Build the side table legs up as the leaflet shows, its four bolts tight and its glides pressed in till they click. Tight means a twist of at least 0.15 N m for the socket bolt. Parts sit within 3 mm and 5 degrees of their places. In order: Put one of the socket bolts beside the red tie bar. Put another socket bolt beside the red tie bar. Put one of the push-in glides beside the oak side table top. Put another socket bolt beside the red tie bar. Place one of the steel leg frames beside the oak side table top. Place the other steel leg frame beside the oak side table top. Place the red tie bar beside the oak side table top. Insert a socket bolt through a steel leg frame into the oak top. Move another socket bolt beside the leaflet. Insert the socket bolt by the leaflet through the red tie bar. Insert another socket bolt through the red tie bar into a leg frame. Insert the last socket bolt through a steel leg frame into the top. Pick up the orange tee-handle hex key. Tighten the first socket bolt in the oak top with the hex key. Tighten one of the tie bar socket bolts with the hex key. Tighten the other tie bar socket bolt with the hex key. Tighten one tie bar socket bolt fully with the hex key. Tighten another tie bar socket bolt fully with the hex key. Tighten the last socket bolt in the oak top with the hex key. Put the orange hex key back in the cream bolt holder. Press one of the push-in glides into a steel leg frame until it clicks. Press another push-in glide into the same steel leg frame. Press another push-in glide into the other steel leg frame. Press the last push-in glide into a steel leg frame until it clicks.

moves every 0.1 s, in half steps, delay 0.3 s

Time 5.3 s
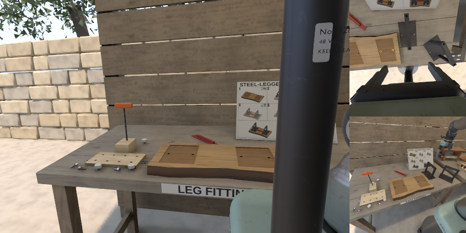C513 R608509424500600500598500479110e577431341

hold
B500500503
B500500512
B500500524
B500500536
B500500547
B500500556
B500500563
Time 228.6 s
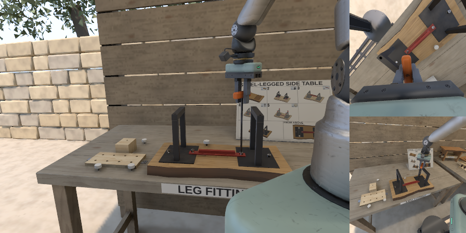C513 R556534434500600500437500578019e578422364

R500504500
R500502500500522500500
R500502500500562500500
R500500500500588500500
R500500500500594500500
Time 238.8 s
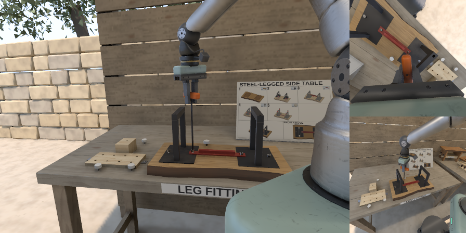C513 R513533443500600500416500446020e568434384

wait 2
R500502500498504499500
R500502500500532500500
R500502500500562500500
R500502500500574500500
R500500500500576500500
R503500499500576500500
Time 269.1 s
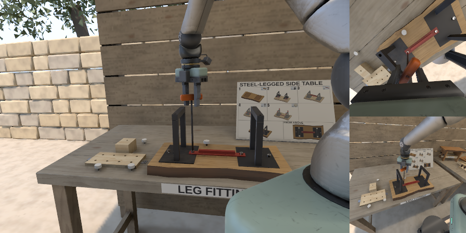C513 R513536443500600500575500434037e535430368

hold
R497498496499446497500
R497498496499412497500
R499498497498404499500
R497498496499402497500
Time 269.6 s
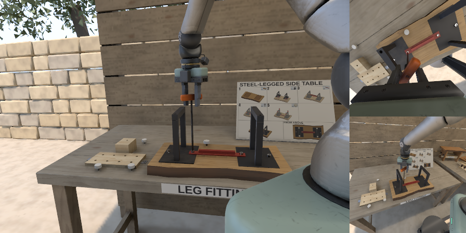C513 R513536443500600500587500450037e536430369

R497498496501402498500
R499498497500404500500
R501498498498406499500
R499498497499406497500
R499498497501406498500
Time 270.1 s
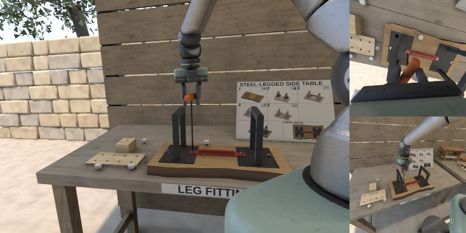C513 R513536443500600500596500527037e542429371

R501498498500406500500
R500498500498406499500
R498498499498406499500
R499498497500408500500
R499498497500410500500
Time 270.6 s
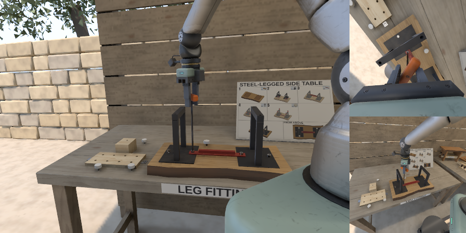C513 R514535443500600500547500588037e548429374

R498498499498410499500
R500498500499410497500
R500500500500416500500
R500500500499416502500
R499500502500414500500
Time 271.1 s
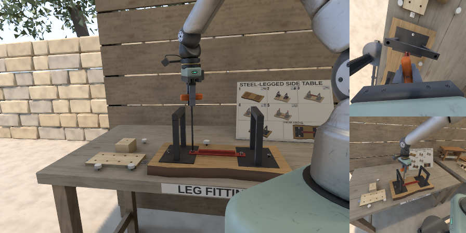C513 R513535443501600500467500595020e553430377

R499500502500414500500
R500500500500414500500
R500500500499416502500
R500500500500416500500
R499500502500416500500e513506509
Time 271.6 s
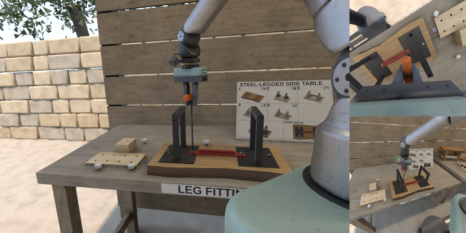C513 R513535443501600500410500543019e558431380

R500500500497416501500
R498500499500422500500
R498500499500454500500
hold
R500500500
